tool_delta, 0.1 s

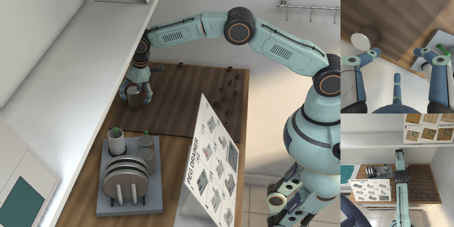R -153 999 1330, -15 99 3, -15 1 -99, 82, tips 0 -49 147, 42 24 147, -42 24 146. Base. Camera 1148, -1 64 77, 100 2 0

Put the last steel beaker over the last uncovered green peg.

R481448503501496505501t500500500i501500500m499500500 B500500500
